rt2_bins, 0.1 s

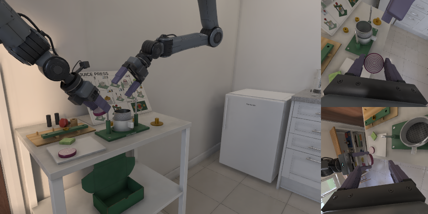R 166 53 226, 10 68 -73, 10 -74 -67, 78. L 158 157 163, 8 -70 -71, -98 -19 8, 57. Base. Camera -475 495 334, 68 -70 -24, -72 -70 1

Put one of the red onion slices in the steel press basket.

0 123 132 135 139 136 128 48 126 125 138 118 124 120 108 128 128 128
